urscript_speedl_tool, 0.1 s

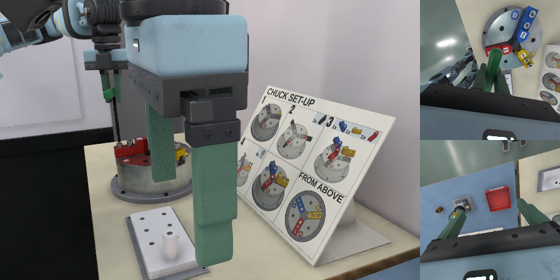R -22 113 217, 0 100 0, -36 0 93, 110. L -251 155 846, 1 100 0, 100 -1 -7, 17. Base. Camera 413, -1 31 95, 100 2 0

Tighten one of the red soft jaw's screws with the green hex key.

speedl(in_tool([0.000, 0.000, 0.000, 0.00, 0.00, 0.00]), a=5) # right
rq_move(0) # right
speedl(in_tool([-0.001, -0.001, 0.009, -0.02, 0.02, -1.13]), a=5) # left
rq_move(255) # left
set_base([0.000, 0.000, 0.00])
